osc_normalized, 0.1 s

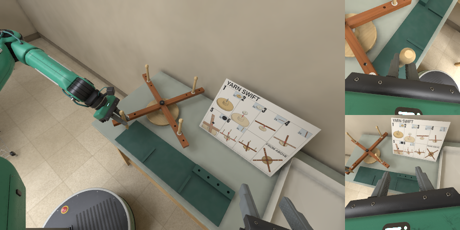R 637 -227 492, 54 54 -64, 71 -70 0, 56. L 484 242 181, 50 -42 -76, -64 -76 0, 14. Base. Camera 477 -186 779, 29 50 -82, 89 -45 4

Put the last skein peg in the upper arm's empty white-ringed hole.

[-0.002, 0.002, 0.001, 0.000, 0.000, 0.000, -0.01, -0.029, 0.097, -0.016, 0.000, 0.000, 0.000, 1.00, 0.000, 0.000, 0.000]
